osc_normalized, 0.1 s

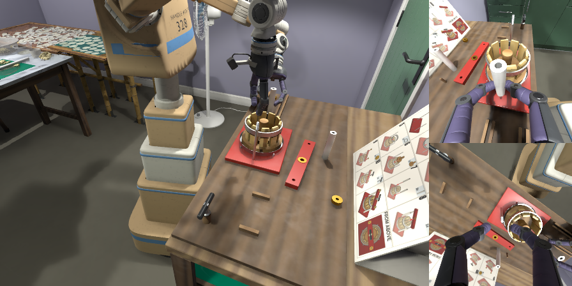R 366 -337 1049, 0 1 -100, -27 96 1, 34, tips 0 -26 146, 0 25 147. L 426 -130 955, -3 -79 -61, -100 4 1, 12, tips 0 14 146, 0 -15 146. Base. Camera 334 -966 1394, -11 79 -61, 99 13 0

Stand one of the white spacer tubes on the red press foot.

[0.000, 0.000, 0.000, 0.000, 0.000, 0.000, 0.45, 0.000, 0.000, 0.000, 0.000, 0.000, 0.000, -0.001, 0.000, -0.029, 0.000, 0.000, 0.000, 1.00, 0.000, 0.000, 0.000, 0.000, 0.000, 0.000, 0.000, 0.000, 0.000]
